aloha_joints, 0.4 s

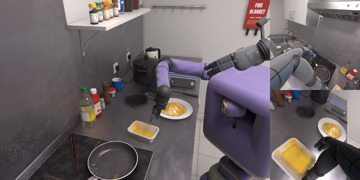R joints 107 43 -104 105 -88 100 25, 483 -273 125, 42 8 -90, -69 -62 -38, 83, tips 17 -11 104, 26 92 107, 7 92 107. L joints 112 25 -39 96 75 -99 100, 460 75 553, 15 -77 -62, -97 -22 4, 83, tips 17 11 104, 26 -92 107, 7 -92 107. Torso joints 366. Camera 961 486 784, -38 -79 -47, -90 44 -2
[1.954, 0.429, -0.687, 1.681, 1.306, -1.725, 1.753, 1.00, 0.017, 0.011, 0.104, 0.026, -0.092, 0.107, 0.007, -0.092, 0.107, 1.868, 0.754, -1.821, 1.839, -1.540, 1.741, 0.433, 1.00, 0.017, -0.011, 0.104, 0.026, 0.092, 0.107, 0.007, 0.092, 0.107, 0.366]

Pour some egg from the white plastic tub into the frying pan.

[1.952, 0.431, -0.687, 1.684, 1.306, -1.724, 1.754, 1.00, 0.017, 0.011, 0.104, 0.026, -0.092, 0.107, 0.007, -0.092, 0.107, 1.916, 0.575, -2.073, 1.808, -1.578, 1.774, 0.730, 1.00, 0.017, -0.011, 0.104, 0.026, 0.092, 0.107, 0.007, 0.092, 0.107, 0.367]
